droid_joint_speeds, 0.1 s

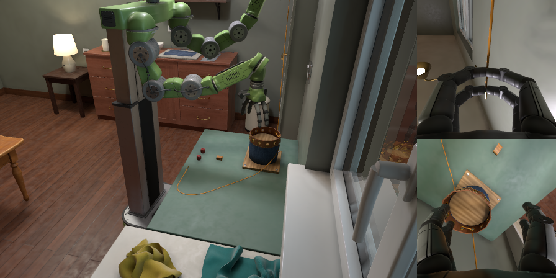R joints -14 12 70 37 75 -165 -46, 561 -77 1012, 0 0 -100, -71 71 0, 126, tips 18 -74 146, 18 74 147, -18 74 146, -18 -74 146. L joints 21 66 42 51 109 -83 -81, 628 161 1662, 51 -81 29, 86 50 -11, 0, tips 18 5 131, 18 -5 131, -18 -8 131, -18 8 131. Torso joints 717. Base. Camera 802 -1387 1638, -29 82 -49, 94 33 0

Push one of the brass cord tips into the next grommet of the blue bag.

[0.03, 0.01, -0.03, 0.01, 0.01, 0.00, -0.03, 0.00, 0.000, 0.000, 0.000, 0.000, 0.000, 0.000, 0.000, 0.000, 0.000, 0.000, 0.000, 0.000, -0.04, 0.01, 0.00, -0.01, -0.05, 0.01, 0.00, 1.00, 0.000, 0.000, 0.000, 0.000, 0.000, 0.000, 0.000, 0.000, 0.000, 0.000, 0.000, 0.000, 0.000, 0.008, -0.184, -0.02]
